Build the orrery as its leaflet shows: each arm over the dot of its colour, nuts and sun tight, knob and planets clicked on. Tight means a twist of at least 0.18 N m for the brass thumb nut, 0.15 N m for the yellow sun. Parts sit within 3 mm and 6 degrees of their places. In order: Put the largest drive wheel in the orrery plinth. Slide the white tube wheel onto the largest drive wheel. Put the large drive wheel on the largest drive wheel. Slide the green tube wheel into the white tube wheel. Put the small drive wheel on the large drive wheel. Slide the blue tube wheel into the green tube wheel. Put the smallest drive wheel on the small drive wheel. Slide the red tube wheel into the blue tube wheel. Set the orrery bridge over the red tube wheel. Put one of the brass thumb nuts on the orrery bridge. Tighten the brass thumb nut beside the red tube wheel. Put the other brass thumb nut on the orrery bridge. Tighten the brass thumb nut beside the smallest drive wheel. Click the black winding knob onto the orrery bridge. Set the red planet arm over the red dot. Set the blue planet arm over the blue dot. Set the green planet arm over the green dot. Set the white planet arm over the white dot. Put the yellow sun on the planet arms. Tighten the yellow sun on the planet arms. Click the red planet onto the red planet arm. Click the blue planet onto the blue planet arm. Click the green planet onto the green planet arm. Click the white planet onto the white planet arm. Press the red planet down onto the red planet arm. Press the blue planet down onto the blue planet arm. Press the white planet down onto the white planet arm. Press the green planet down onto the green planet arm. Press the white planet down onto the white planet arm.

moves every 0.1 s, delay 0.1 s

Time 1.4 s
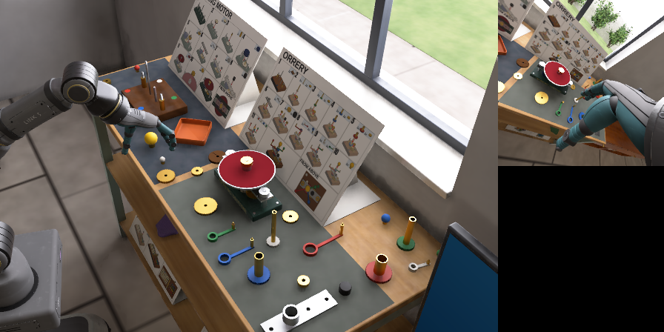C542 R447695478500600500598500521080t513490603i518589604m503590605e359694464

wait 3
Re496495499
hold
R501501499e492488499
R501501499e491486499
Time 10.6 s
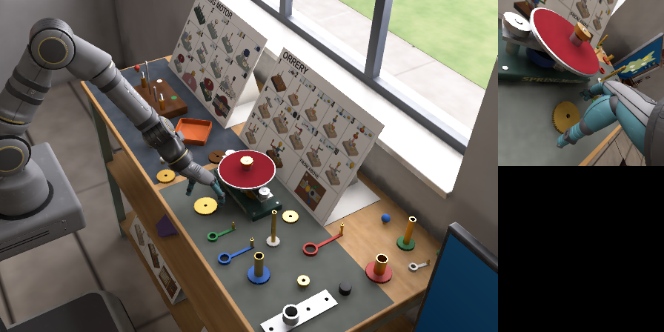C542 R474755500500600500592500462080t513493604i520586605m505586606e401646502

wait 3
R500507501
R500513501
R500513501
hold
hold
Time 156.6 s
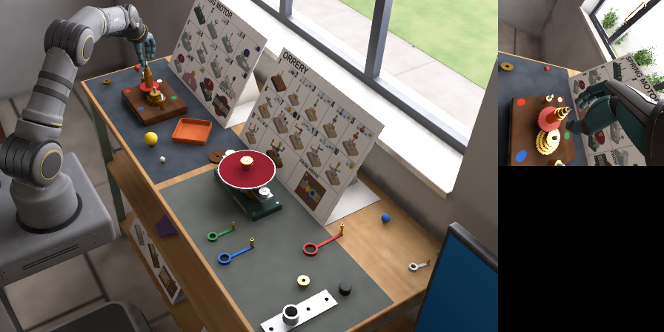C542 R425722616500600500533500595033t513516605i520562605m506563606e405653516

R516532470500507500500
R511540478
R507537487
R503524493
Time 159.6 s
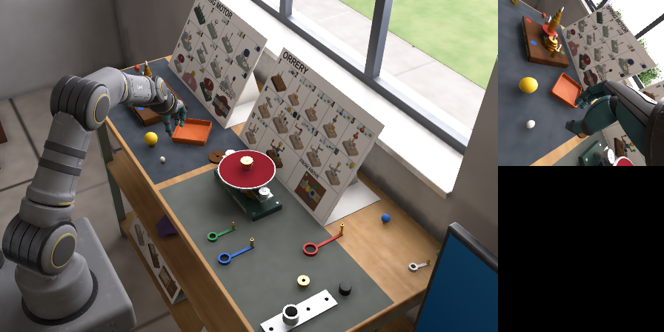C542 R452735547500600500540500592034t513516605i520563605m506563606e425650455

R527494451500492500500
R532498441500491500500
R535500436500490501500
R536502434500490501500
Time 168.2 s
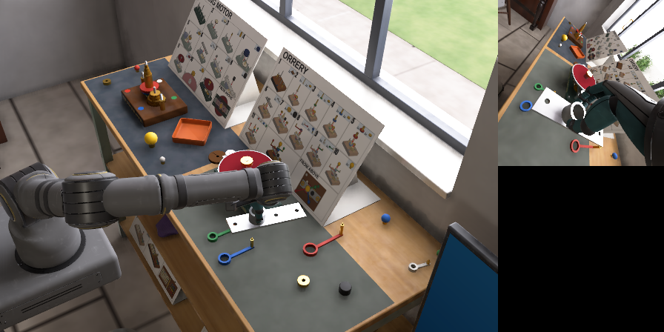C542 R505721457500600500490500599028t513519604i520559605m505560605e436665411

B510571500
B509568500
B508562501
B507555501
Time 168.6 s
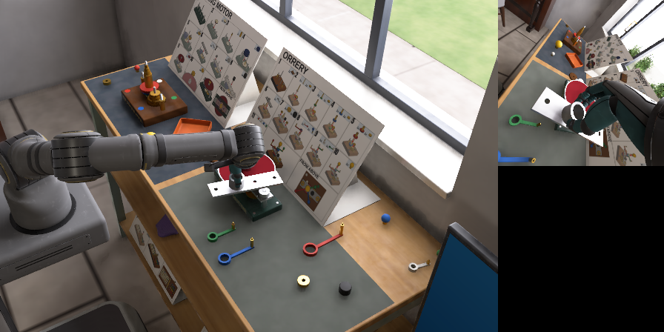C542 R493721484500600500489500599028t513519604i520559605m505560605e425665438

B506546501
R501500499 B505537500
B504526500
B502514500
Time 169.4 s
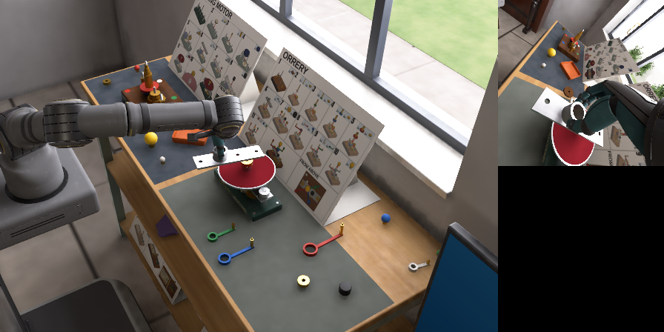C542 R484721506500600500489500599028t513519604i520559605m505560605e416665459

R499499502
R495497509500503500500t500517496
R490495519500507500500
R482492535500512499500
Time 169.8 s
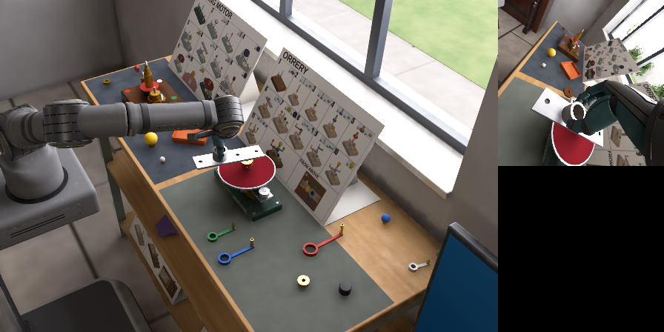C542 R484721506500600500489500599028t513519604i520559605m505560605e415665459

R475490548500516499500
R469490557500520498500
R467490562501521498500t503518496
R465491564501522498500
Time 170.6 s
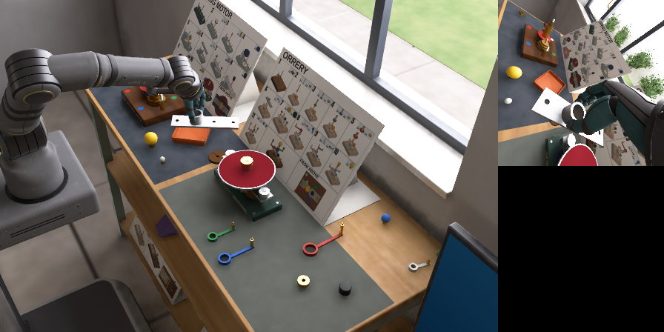C542 R467716539503600500529499596028t513518604i520559605m505560605e400644471

R465494564500522498500
R466496564500522498500
R467496563500521499500
R468495561500521499500
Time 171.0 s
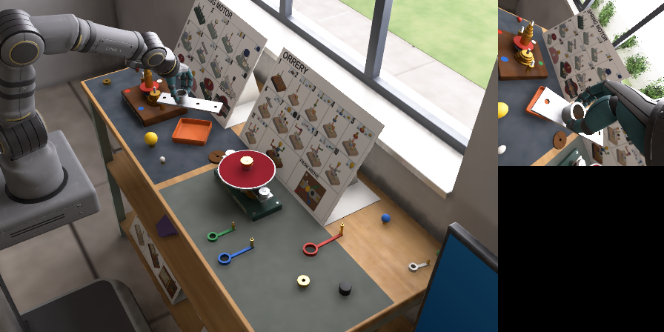C542 R455714560504600498552500585028t513518604i520559605m505560605e389634490

R469494559500520498500
R469495560500520498500
R468497563500521498500
R467498565500522498500
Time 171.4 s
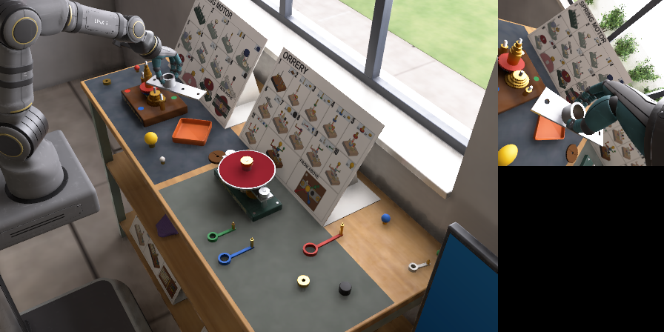C542 R445713579504600496570500572028t513518604i520559605m505560605e385634502

R467500566500523497500e531520543
R466502566500523497500e530526552
R466506566500523497500
R467513562500522498500
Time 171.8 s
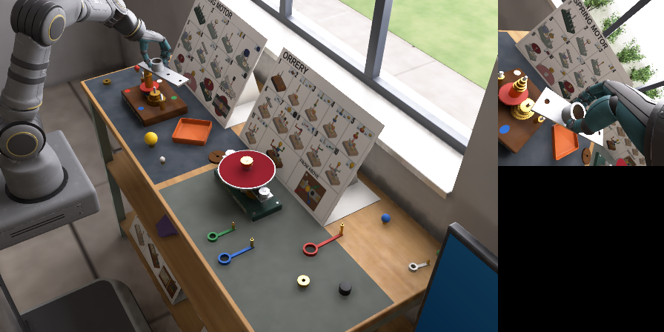C542 R435713599505600494585499553028t513518604i520559605m505560605e395639514

R470524556500519498500
R477531541500514499500
R486534524500508499500
R494527509
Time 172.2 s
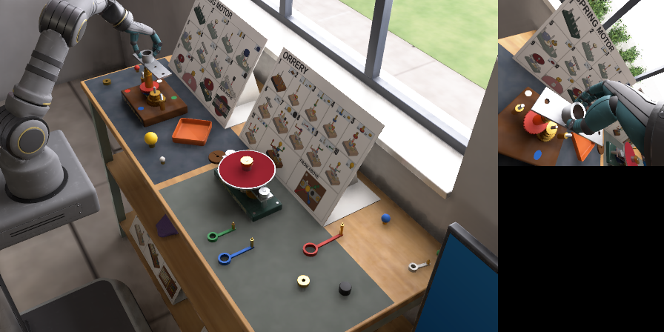C542 R425719618505600492594498533028t513518605i520559605m505560605e398652535

hold
hold
hold
hold
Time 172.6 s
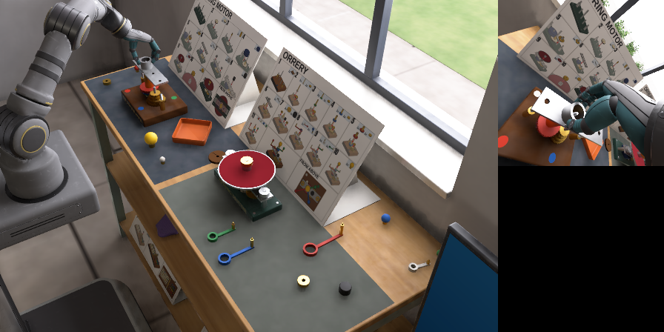C542 R423726620505600492595497530028t513518605i520559605m505560605e398655539

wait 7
R501499498
hold
hold
hold
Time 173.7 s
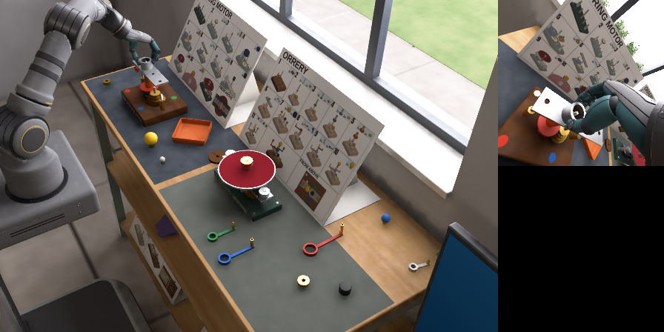C542 R423726620505600492595497530028t513518605i520559605m505560605e398655539

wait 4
R501501499500501501500
R501505499501502503500
R501506499501502504500
R500506499
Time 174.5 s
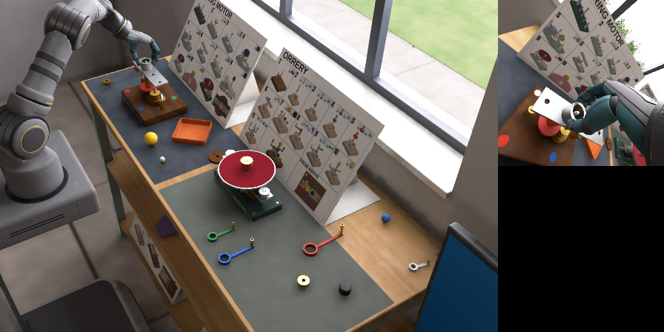C542 R423727620504600492596499529028t513518605i520559605m505560605e398655539

R500505500500496502500
R500503499500489501500
R501502499
R501500499500500500500
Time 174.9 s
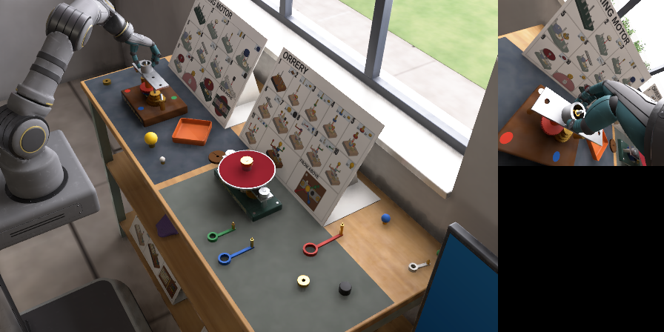C542 R423729620502600493594501534028t513518605i520559605m505560605e399656538

R501501499500513499500
R500501500500521499500
hold
R501500499500502500500
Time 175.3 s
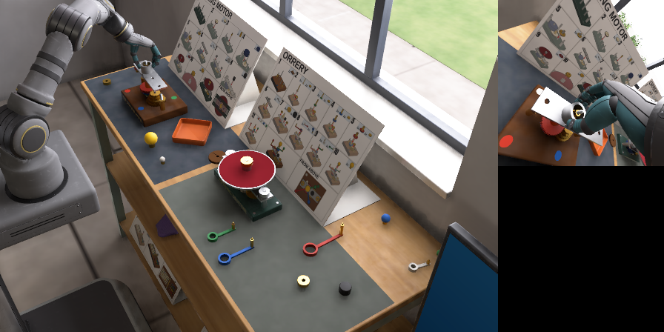C542 R423730620501600493597500523028t513518605i520559605m505560605e399657540

R501501499500492500500
R501502498
R500503499500494500500
hold
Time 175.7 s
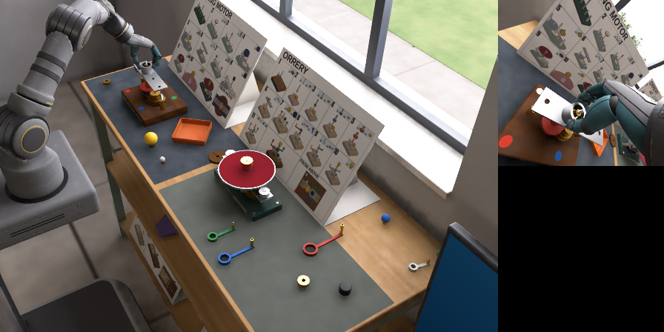C542 R423730620502600493596500527028t513518605i520559605m505560605e399657540

hold
hold
hold
R501499499500501500500
R501500498500507500500
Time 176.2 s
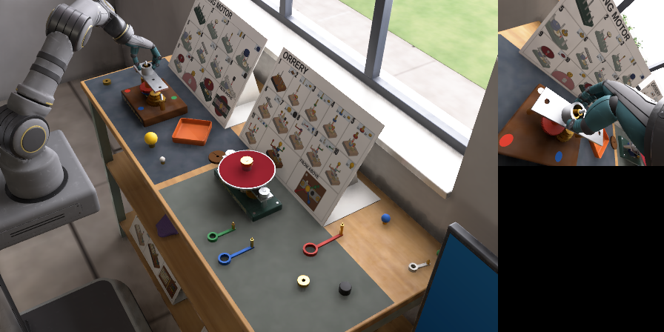C542 R423731620502600493596500528028t513518605i520559605m505560605e399657540

R502500498500512499500
R501501498500506500500
R500501498500494500500
R500501498500484501500
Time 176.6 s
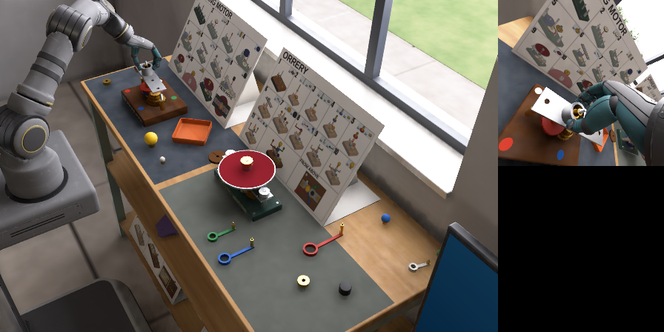C542 R423732620502600492598500520028t513518605i520559605m505560605e398658541

R499500498500481501500
R499501499500491501500
R499500501500505500500
R499501501500516499500
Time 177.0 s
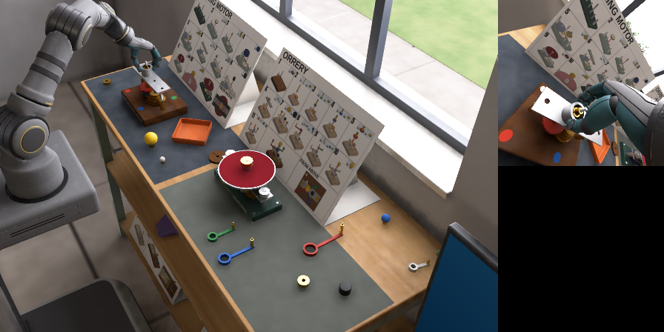C542 R423732620502600493593501536028t513518605i520559605m505560605e399655538

R500501502500519499500
R501501501500509499500
R502501500500495500500
R502501500500484501500
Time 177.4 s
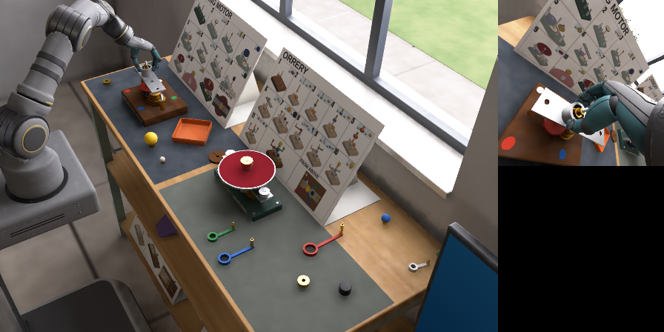C542 R423733620501600492598500520028t513518605i520559605m505560605e398658542

R503501499500481502500
R503500499500491501500
R502500498500505500500
R501500497501516499500
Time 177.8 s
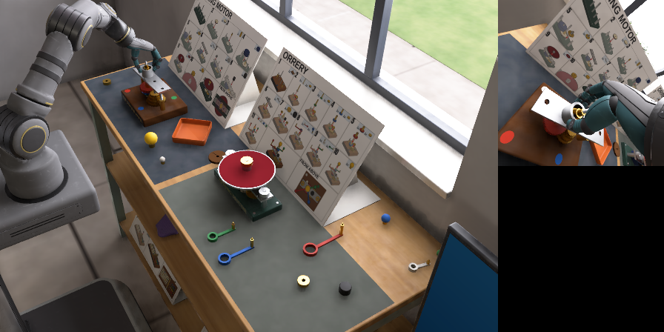C542 R424733620501600492593501536028t513518605i520559605m505560605e399656539

R500501497501519498500
R500502498500509499500
R500503499500497500500
R499502499500491501500
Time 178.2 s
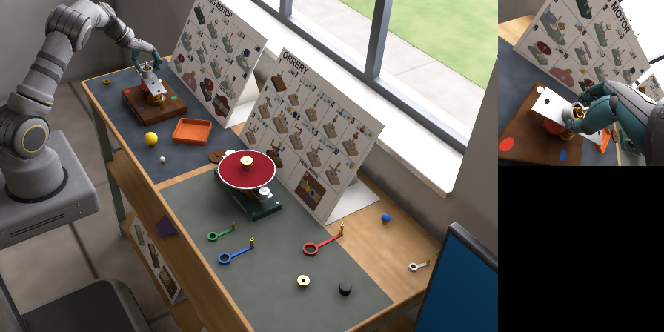C542 R424734620502600493598500520028t513518605i520559605m505560605e398658542

hold
hold
hold
R501499500
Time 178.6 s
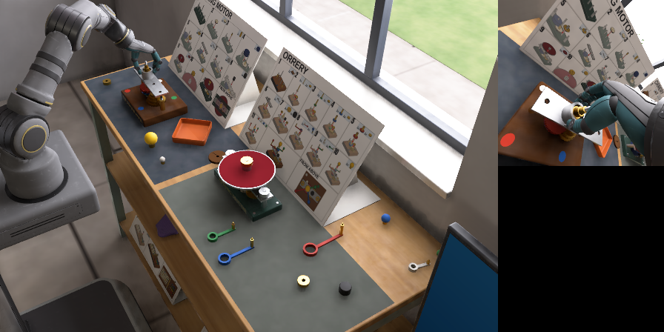C542 R423735620501600493596501528028t513518605i520559605m505560605e398657541

hold
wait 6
R500499499499499499500
R500500499
R500503499
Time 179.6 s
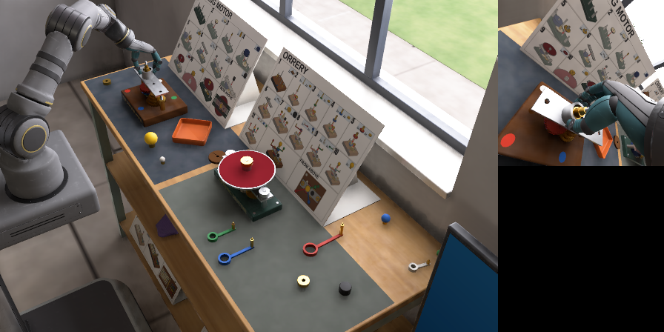C542 R423735620501600493596501528028t513518605i520559605m505560605e398657541

R501505499
R501506499
R501506499
R500506499
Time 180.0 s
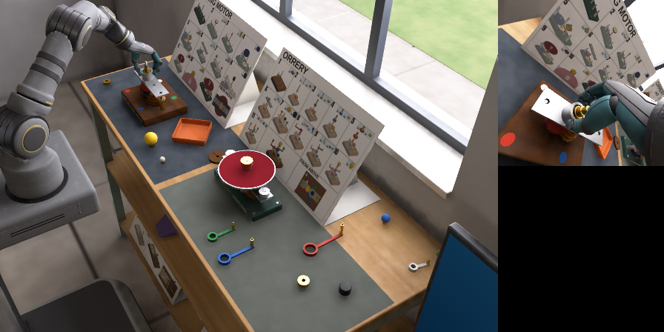C542 R423736620502600492596500529028t513518605i520559605m505560605e398658541

R500507499
R500507499
R500507499
R501507499
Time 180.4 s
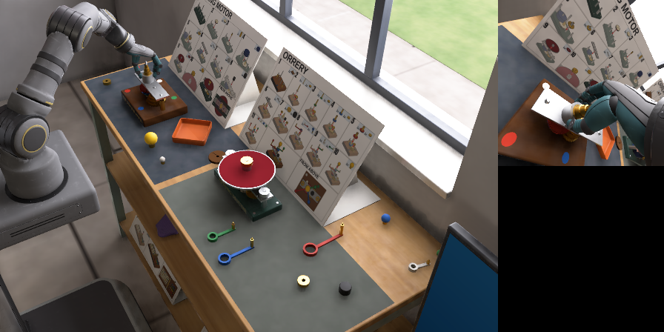C542 R423739620502600492596500529028t513518605i520559605m505560605e398659542

R501505499
hold
hold
hold
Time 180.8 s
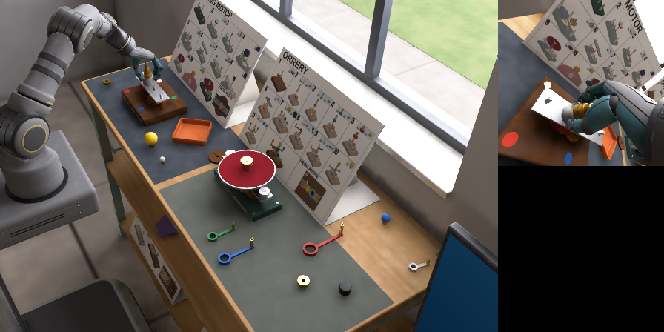C542 R423741620502600492596500529028t513518605i520559605m505560605e398660542

R500499500t502512498i499494499m500495499
Rt500503500i500498500m500499500
Rt500499500i500501500m500501500
Rt500499500i500501500m500501500
Rt500498500i500502500m500502500
R501500499t500498500i500502500m500502500
Rt500496500i500504500m500504500
Rm500502500
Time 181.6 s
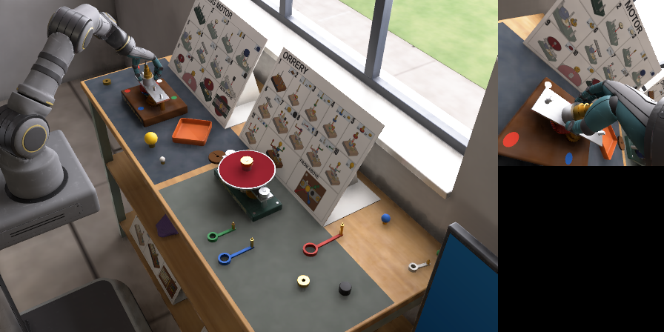C542 R423741620502600492596500529035t513515605i521562605m506563605e398660543

hold
Ri499501500
Rt500500499
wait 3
R500489501
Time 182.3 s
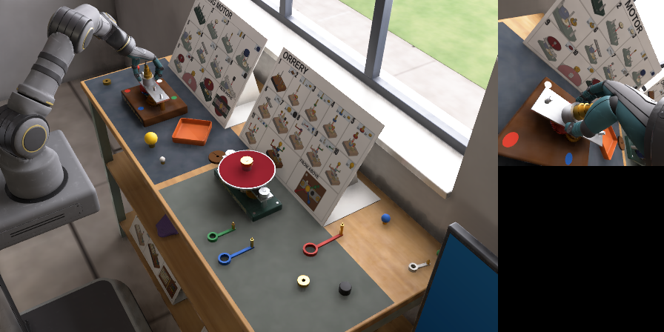C542 R423741620502600492596500529040t513513604i520565605m506565605e398660543

R498481505501498500500t500500501
R493480518501492500500
R486487531501485500500
R480498540501479501500
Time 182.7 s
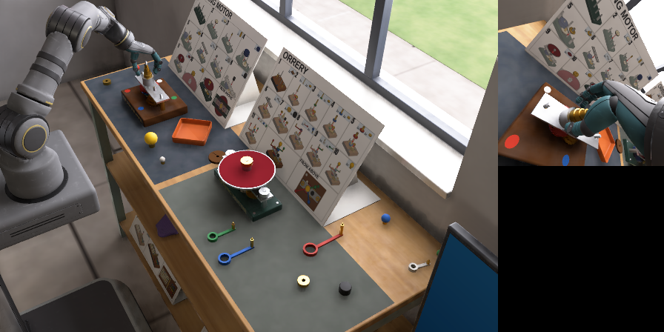C542 R422736623503600493595500532040t513512605i520565605m506565605e398659542

R475506542502476501500m500501500
R471513539503475502500
R468517535503475501500e499520513
R464520530503475501500
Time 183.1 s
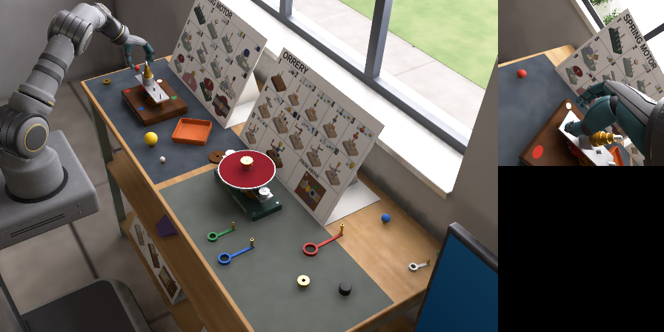C542 R414738636503600495583500555040t513513605i520565605m506566605e396664547

R461521525502475502500
R457523520502474502500
R454524515502474502500
R452525509502475502500
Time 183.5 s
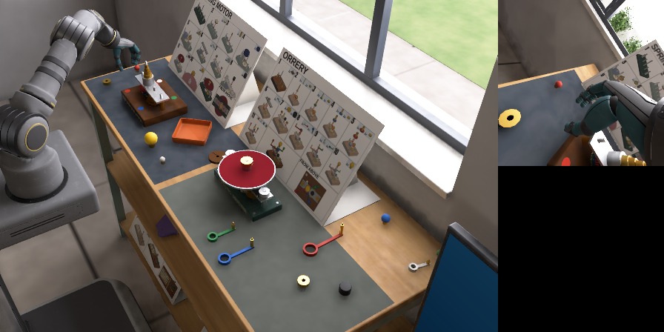C542 R401745645503600497565500576040t513513605i520565605m506566605e395670551

R452524505502477502500
R457522501501480502500
R466518499501485502500
R479512498501490501500
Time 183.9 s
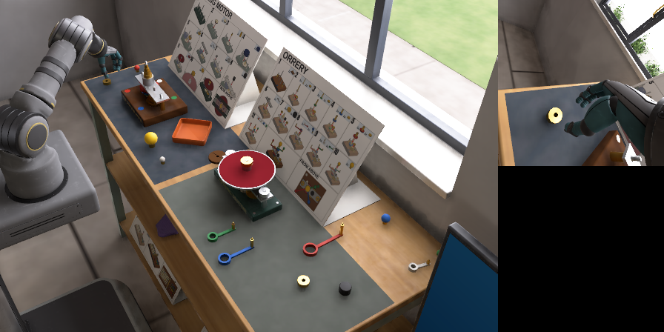C542 R387753647502600499544500590040t513513605i520565605m506566605e393672552

hold
hold
R500499499500500501500
hold
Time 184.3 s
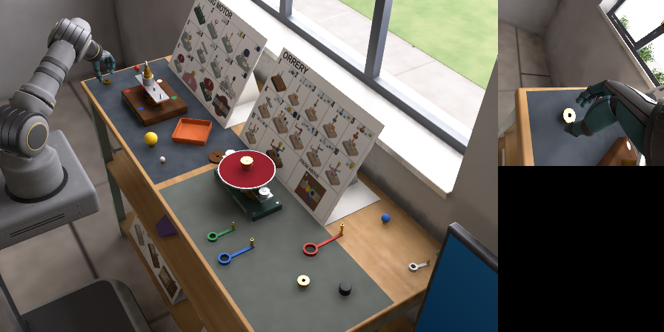C542 R382755646501600500538499592040t513513605i520565605m506566605e393673553

hold
hold
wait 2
R501506500
R501513500
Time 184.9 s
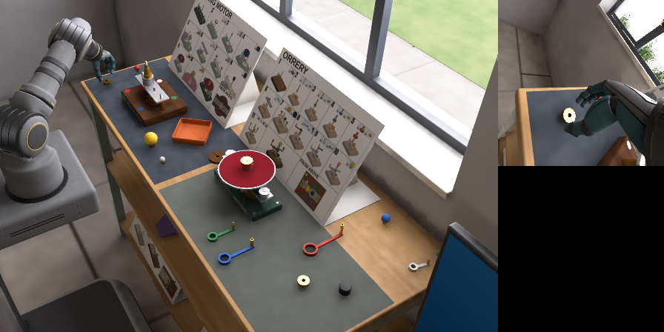C542 R382755646500600500538500592040t513513605i520565605m506566605e393673553

R500517500
R500517499t500504500i500497500m500497500
R501512499t500506500i500495500m500495500
R501507499i500495500m500495500
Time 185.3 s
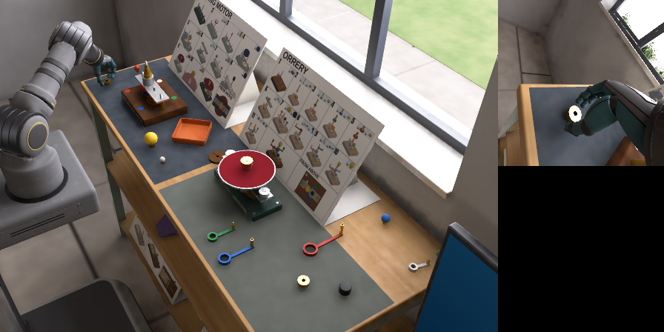C542 R382760646500600500538500592037t513514605i520564605m506565605e392675554

Rt500506500i500495500m500495500
Rt500505500i500495500m500495500
Rt500506500i500495500m500495500
Rt500506500i500495500m500495500
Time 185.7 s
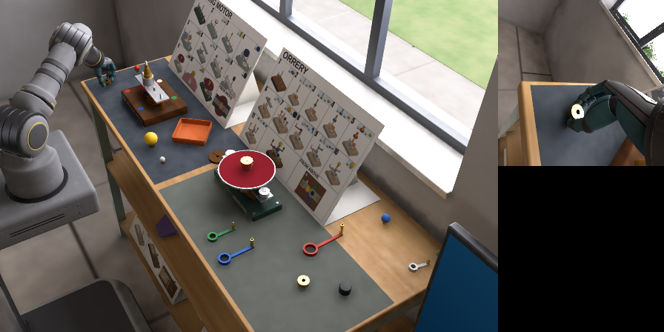C542 R383762646500600500538500592024t513521605i520557605m506558605e392676554

Rt500500499i500499500m500495500
Rt500505498i500498499m500498499
Rt501511497i499495498m500497498
R500500499t501516496i499493498m499495497
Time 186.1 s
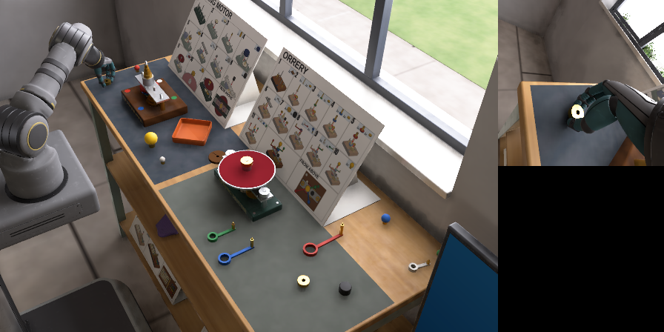C542 R383762646500600500538500592022t513521605i520556605m506556606e392676554

hold
Rm500494498
R502495499
R503487498500499500500
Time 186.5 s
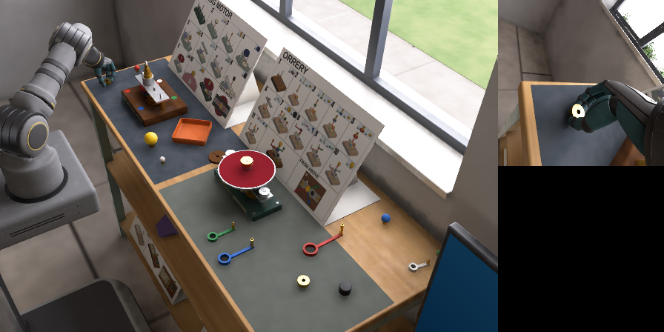C542 R382762646500600500538500592020t513523604i520555605m505556605e392676554

R511477495500497500500
R521468490500495500500e520480483
R533462485500492500500
R542460481500490500500
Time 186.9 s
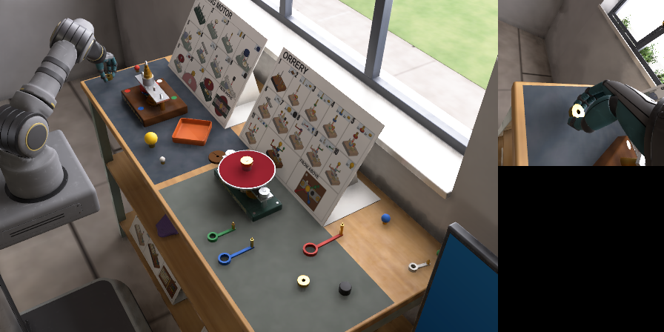C542 R386755645500600500535500594020t513523604i520555605m506556605e394672552

R547461478500488500500
R550463477500488500500
R552467476500487500500
R552472476500488500500
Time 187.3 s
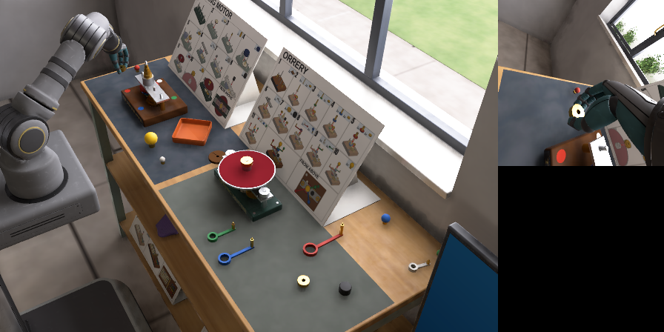C542 R401743638501600500523500597020t513523604i520555605m506556605e405665542

R547480479500489500500
R537491483500491500500
R525499488500494501500
hold
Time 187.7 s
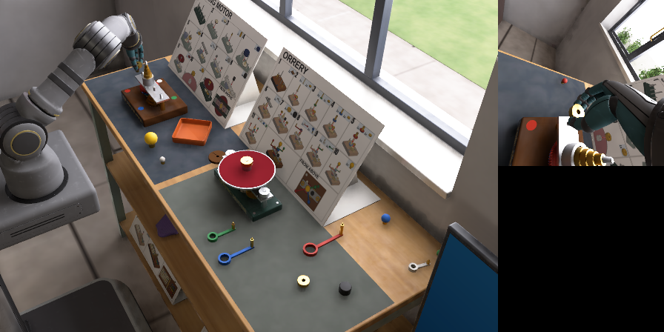C542 R415737632501600501512499599020t513523604i520555605m506556605e415664532

hold
hold
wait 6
R500500499
R500503498
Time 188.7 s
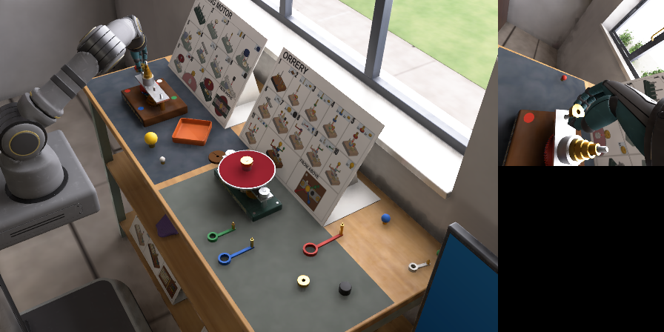C542 R417738631500600500510500599020t513523604i520555605m506556605e418665530

R500505498
R500507498
R500507499e503505501
R500507499
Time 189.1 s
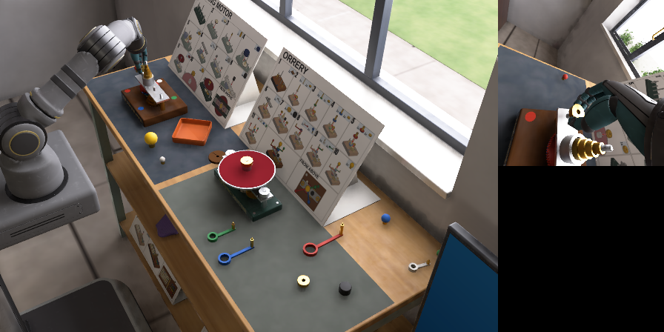C542 R417739630500600500510500599020t513523604i520555605m506556605e418665530

R501507499
R501507499
R500506499
hold
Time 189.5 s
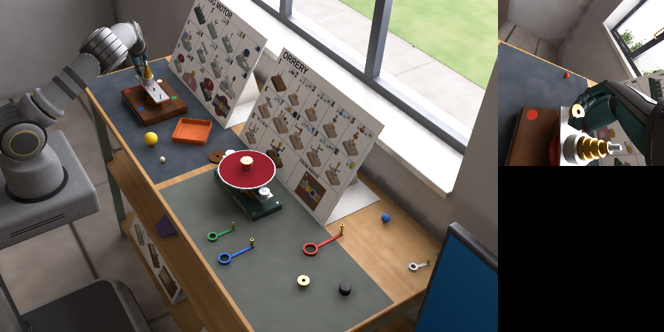C542 R417742630500600500510500599020t513523604i520555605m506556605e419667530

R500501499
hold
hold
R500500499499507500500
R500500499499515500500
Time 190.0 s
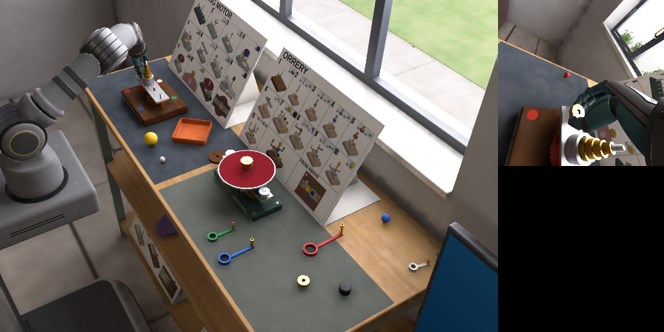C542 R417742631500600501510499599020t512523604i520555605m506556605e418667531

R500500499499525500500
R500500499500530500500t503513496m499492497
R501500499500533499500
R501499499500532499500
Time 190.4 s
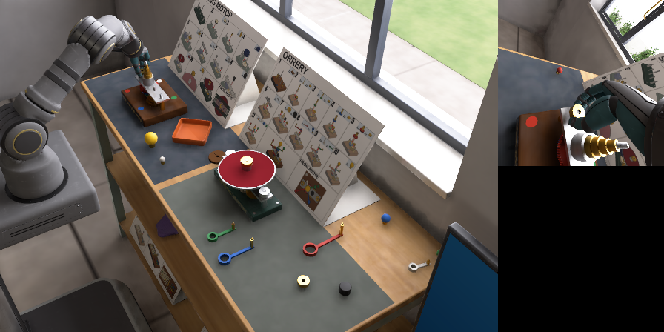C542 R417743631500600500535500594020t512524604i520555605m505557605e412662534

R501499499500529499500
R500499499500524500500t502509498i499495499m500494498e485499511
R500500499501516500500t500503499i500498499m500498499
Rt499500500i500501500m500501500
